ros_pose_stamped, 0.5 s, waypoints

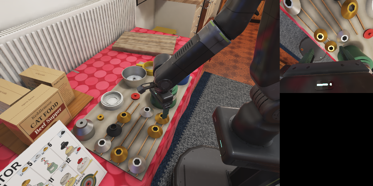R 445 -36 150, 0 0 -100, 56 -83 0, 88. Base. Camera 458 432 687, 11 -71 -69, -99 -15 0
pose: {position: {x: 0.4454, y: -0.0364, z: 0.1504}, orientation: {x: 0.956, y: 0.294, z: -0.002, w: 0.001}}
gripper: {position: 0.0880}
base: {forward: 0.0000, left: 0.0000, turn_left: 0.000}

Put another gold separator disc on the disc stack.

pose: {position: {x: 0.4505, y: 0.0019, z: 0.0688}, orientation: {x: 0.938, y: 0.346, z: -0.001, w: -0.001}}
base: {forward: -0.0001, left: 0.0002, turn_left: 0.000}
